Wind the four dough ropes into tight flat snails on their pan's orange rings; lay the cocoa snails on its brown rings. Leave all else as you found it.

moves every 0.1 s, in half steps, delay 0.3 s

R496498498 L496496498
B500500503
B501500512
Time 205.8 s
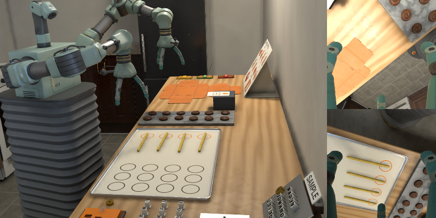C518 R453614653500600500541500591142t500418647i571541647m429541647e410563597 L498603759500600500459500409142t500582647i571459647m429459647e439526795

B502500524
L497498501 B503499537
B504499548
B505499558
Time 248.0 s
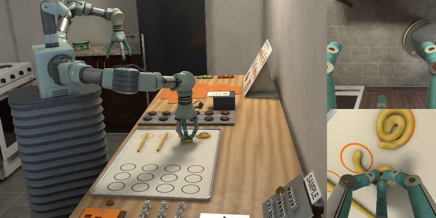C518 R513658638500600500528500404008t500488647i510506646m490506646e459582595 L427602842500600500534500406142t500582647i571459647m429459647e359527827

R495498518500366500500
R497496514502388501500
R496496512500416500500
R496490507500450500500
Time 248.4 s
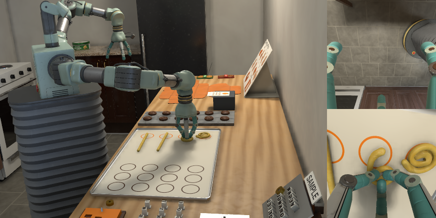C518 R514658641500600500588500453008t500488647i510506646m490506646e461581597 L427602842500600500534500406142t500582647i571459647m429459647e359527827

R496482503500478500500
R497476501500508500500
R498474499500534500500e501484503
R496474500500572500500
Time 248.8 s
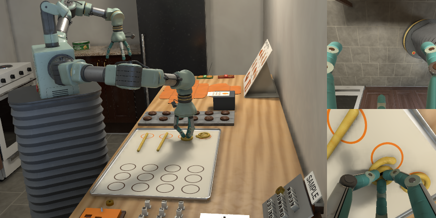C518 R513658643500600500600500505008t500488647i510506646m490506646e461579598 L427602842500600500534500406142t500582647i571459647m429459647e359527827

R494474499500606500500
R493478501500630500500
R493484501500638500500
R493490501500642500500
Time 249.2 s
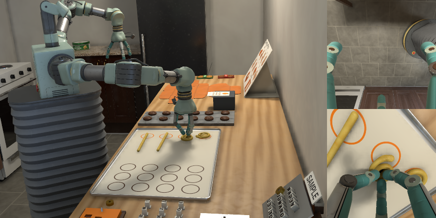C518 R513654643500600500600500492008t500488647i510506646m490506646e461577598 L427602842500600500534500406142t500582647i571459647m429459647e359526828

R491494500500642500500
R491498500500642500500
R493496501500642500500
R493498501500642500500
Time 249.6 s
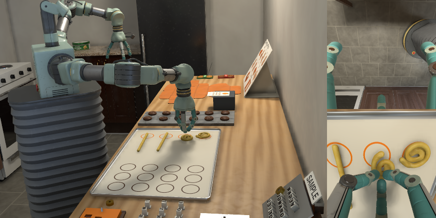C518 R513651643500600500568500426008t500488647i510506646m490506646e460578597 L427603842500600500534500406142t500582647i571459647m429459647e359526828

R493498501500638500500
R494498499500620500500
R496496500500594500500
R496496500500558500500
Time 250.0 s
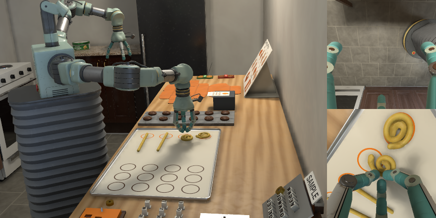C518 R512651643500600500493500400008t500488647i510506646m490506646e460580596 L427602842500600500534500406142t500582647i571459647m429459647e359526828

hold
R498498499500510500500
R498498499
hold
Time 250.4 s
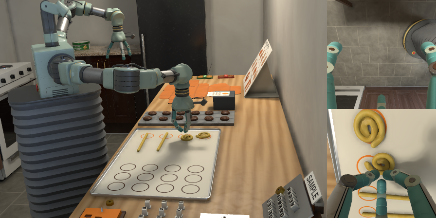C518 R511651643500600500439500421008t500488647i510506646m490506646e459582596 L427602842500600500534500406142t500582647i571459647m429459647e359526828

hold
R503508499
R506518496
R512528495
R512530495
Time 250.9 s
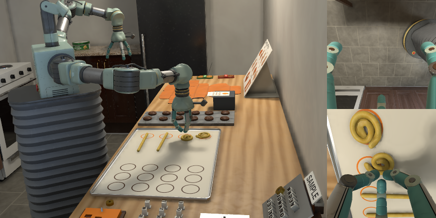C518 R511651643500600500436500424008t500488647i510506646m490506646e459582596 L427602842500600500534500406142t500582647i571459647m429459647e359526828

R509524496
R503518499500496500500
R499510502500480500500
R496504507500458500500
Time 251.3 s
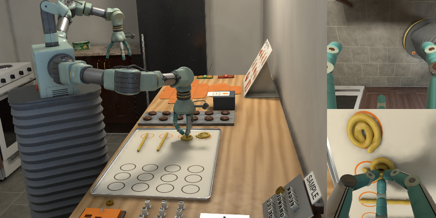C518 R513655643500600500436500423008t500488647i510506646m490506646e460584597 L427602842500600500534500406142t500582647i571459647m429459647e359526828

R495500511501424498500
R494498517501392498500
R493498519501370498500
R492496521500360500500
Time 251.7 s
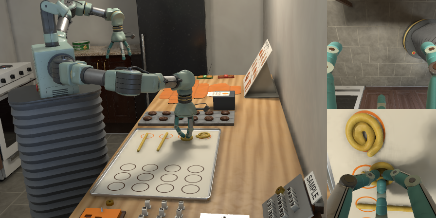C518 R513658643499600500443500418008t500488647i510506646m490506646e461585597 L427602842500600500534500406142t500582647i571459647m429459647e359526828

R493496519500358500500
R493496519500358500500t500501499e514482516
R491498518500358500500e511482517 Le509498500
R494498517500358500500e510482516
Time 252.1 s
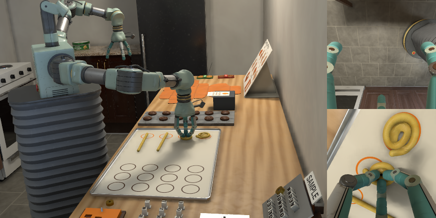C518 R512658646500600500505500400008t500488647i510506646m490506646e462584599 L427602842500600500534500406142t500582647i571459647m429459647e359526828

R495498515501358498500t500499500e509486513
R495498515500362500500
R494496512500384500500
R494496508500412500500
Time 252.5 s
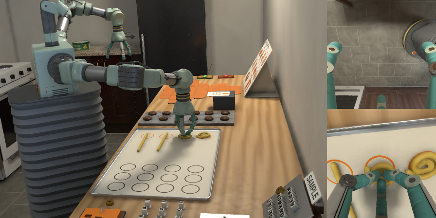C518 R512658649500600500576500434007t500489646i510506646m490506646e463581601 L427602842500600500534500406142t500582647i571459647m429459647e359526828

R495490504500448500500
R497482501500478500500t500503500i498499500m502499500
R493476501500506500500t500507497i490494495m510494495
R487472504500530500500t500515491i480488486m520488486
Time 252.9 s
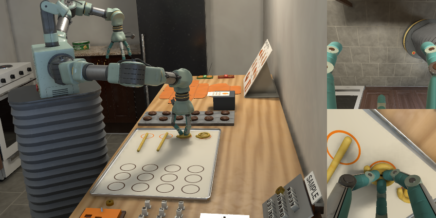C518 R511658651500600500600500498008t500488646i510506646m490506646e464579602 L427602842500600500534500406142t500582647i571459647m429459647e359526828

R470472510500562500500t500519488i476486480m525485480
R454472515500592500500t500500501i499500500m501500500
R438478520500612500500t500506498i491495495m509495495
R427484524500620500500t500512493i483491488m517491488
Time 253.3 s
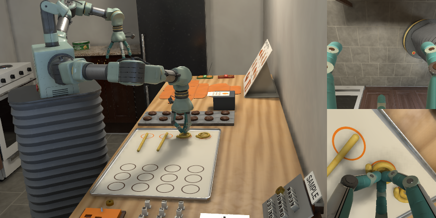C518 R510655652500600500600500503000t500492644i506503644m494503645e464577601 L427602842500600500534500406142t500582647i571459647m429459647e359526828

R425492524500622500500t500513492
R429496524500620500500t500499501i501501501m499501501
R445498519500604500500t500499501i499500500m501500500
R462498512502582501500i499500500m501500500
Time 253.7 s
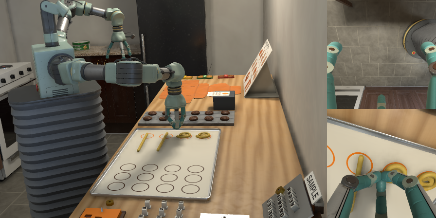C518 R502651655500600500586500449000t500492645i506503645m494503645e461577598 L427602842500600500534500406142t500582647i571459647m429459647e359526828

R478498507502552501500t500499501i502501501m498501501
hold
Ri501501501m499501501
hold
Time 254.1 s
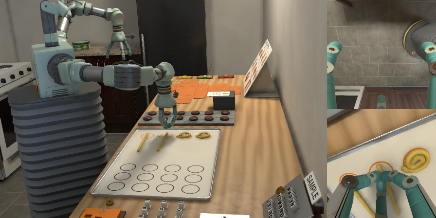C518 R492651658500600500542500409000t500491646i507503646m493504646e460580596 L426602842500600500534500406142t500582647i571459647m429459647e359526828

hold
R498508499
R497518496
R497528496
R497532496
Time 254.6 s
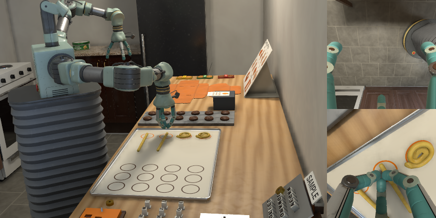C518 R491651659500600501531501405003t500490647i508505647m491505647e460580596 L427602842500600500534500406142t500582647i571459647m429459647e359526828

R499528497
R498522499500502500500
R500510500500518500500
R497504501500542500500
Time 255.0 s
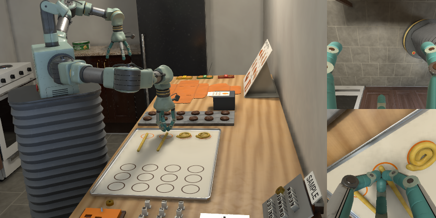C518 R491655658500600501531501405003t500490647i508505647m491505647e460582596 L427602842500600500534500406142t500582647i571459647m429459647e359526828

R500500500500580500500
R500498500500610500500e503508504
R504498497498632499500
R505498498498642499500
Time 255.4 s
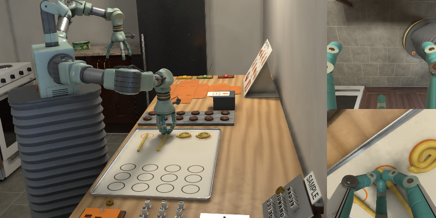C518 R491658658500600501523501403003t500490647i508505647m491505647e460584596 L427602842500600500534500406142t500582647i571459647m429459647e359526828

R506498496500644500500
R507498495500640500500
R506498492500618500500
R504496493500590500500
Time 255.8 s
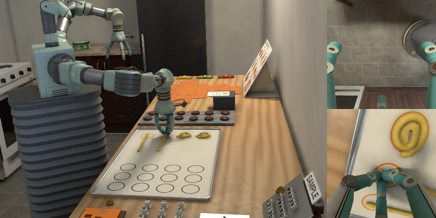C518 R492658658500600500457500410003t500490647i508505647m491505647e460586596 L427603842500600500534500406142t500582647i571459647m429459647e359526828

R503490495500552500500
R499482497500528500500
R498476495500522500500
R496472487500536500500
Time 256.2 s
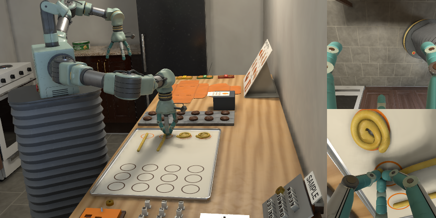C518 R493658657500600500409500459003t500490647i508505647m491505647e459588596 L427602842500600500534500406142t500582647i571459647m429459647e359526828

R490472470500568500500
R486472452500600500500
R480476438500622500500
R478482428500630500500
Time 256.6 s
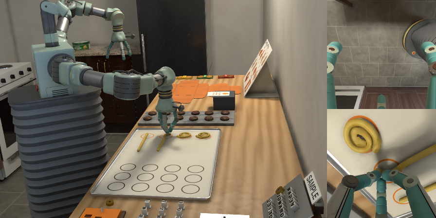C518 R493655657500600500403500476003t500490647i508505647m491505647e459588595 L427602842500600500534500406142t500582647i571459647m429459647e359526828

R476490423500634500500
R477494421500634500500
R478498419499634502500
R478498419499634502500
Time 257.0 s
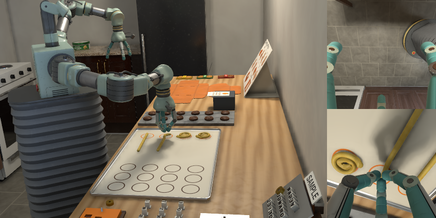C518 R491652648500600501407500536003t500490647i508505647m491505647e452588588 L427602842500600500534500406142t500582647i571459647m429459647e359526828

R477498421499634502500
R476498423500634500500
R477498426500634500500
R479498431500630500500
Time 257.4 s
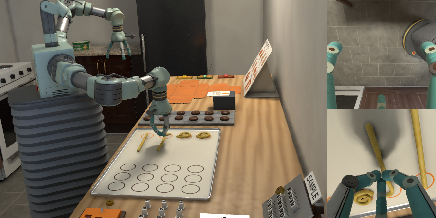C518 R487651635500600500458500591003t500490647i508505647m491505647e443588580 L427602842500600500534500406142t500582647i571459647m429459647e359526828

R484496447500614500500
R488496462500590500500
R494498481500556500500
R496498491
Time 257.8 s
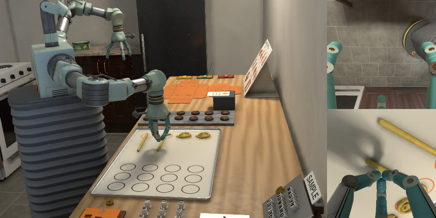C518 R484651622500600501532499595003t500490647i508505647m491505647e433585573 L427602842500600500534500406142t500582647i571459647m429459647e359526828

hold
hold
hold
R497508501
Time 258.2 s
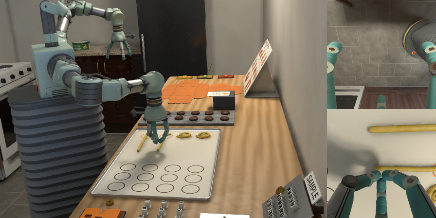C518 R483651617500600501567499575003t500490647i508505647m491505647e429584572 L427602842500600500534500406142t500582647i571459647m429459647e359526828

R496518500
R495528502
R496530500
R496528500
R496520500500498500500
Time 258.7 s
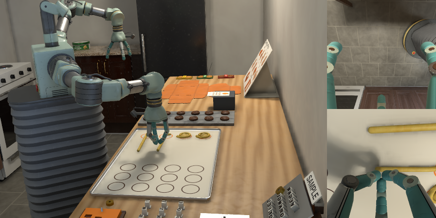C518 R483653617500600501567500574003t500490647i508505647m491505647e429584572 L427602842500600500534500406142t500582647i571459647m429459647e359526827

R497512501500482500500
R498504499500458500500
R501500498500422500500
R501498498500390500500
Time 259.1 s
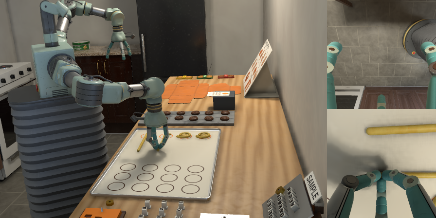C518 R482658617500600501567500574003t500490647i508505647m491505647e430585572 L427602842500600500534500406142t500582647i571459647m429459647e359526828

R503498499500368500500
R505498498501358498500t500501500
R507498499501356498500
R508498502501356498500e513500505
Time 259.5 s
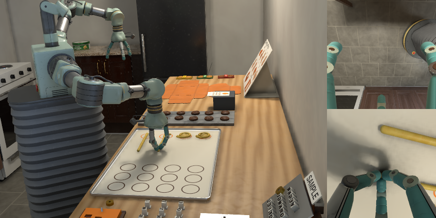C518 R482658617500600501537500593003t500490647i508505647m491505647e430585572 L427602842500600500534500406142t500582647i571459647m429459647e359526828

R509498505498354499500e517500506
R512496506498354499500e519498507
R512498508500354500500
R512496511500356500500
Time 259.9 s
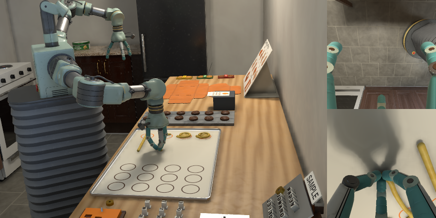C518 R484658617500600501459499591003t500491647i508505647m491505647e431586572 L427602842500600500534500406142t500582647i571459647m429459647e359526828

R510498512500354500500
R511498514501354498500
R509498518501354498500
R508496520501356498500
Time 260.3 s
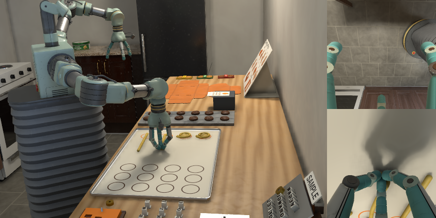C518 R486658618500600500405500531003t500491647i508505647m491505647e433586574 L427603842500600500534500406142t500582647i571459647m429459647e359526828

R503496520500356500500
R502498519500354500500
R499498520500354500500
R499498520500354500500
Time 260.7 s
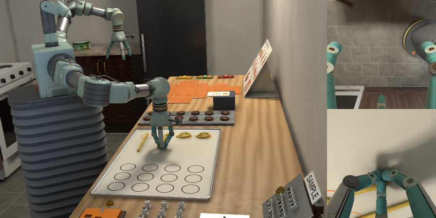C518 R488658621500600500413500452003t500491647i508505647m491505647e436586575 L427602842500600500534500406142t500582647i571459647m429459647e359526828

R494496520500356500500
R493496519500360500500
R493498514500382500500
R495496511502412501500
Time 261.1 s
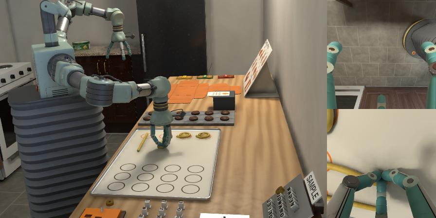C518 R488658624500600500476500403003t500491647i508505647m491505647e438587576 L427602842500600500534500406142t500582647i571459647m429459647e359526828

R497490505502448501500
R496482503502478501500t500497500i502501500m498501500
R497476501500508500500
R496472498500536500500i502501500e501488498
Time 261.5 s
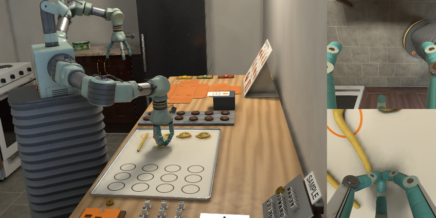C518 R488658627500600500545500411003t500491647i508505647m491505647e439587577 L427602842500600500534500406142t500582647i571459647m429459647e359526828

R498468499498572499500
R496468498500606500500
R496474498500628500500
R496482498500638500500
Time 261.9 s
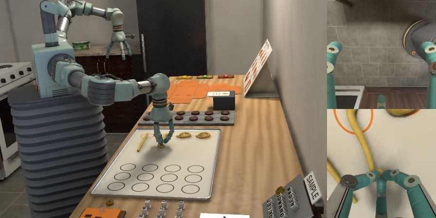C518 R487655627500600500548500412007t500488647i510506647m490506647e439586577 L427602842500600500534500406142t500582647i571459647m429459647e359526828

R496488498500642500500
R496494498500644500500
R497496496500644500500
R497498496500642500500
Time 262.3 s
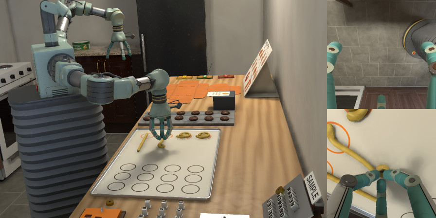C518 R487651627500600501485501401008t500488647i510506647m490506647e438585577 L427602842500600500534500406142t500582647i571459647m429459647e359526828

R496498498499642502500
R496498498499642502500
R496496498500642500500
R496498498498642499500
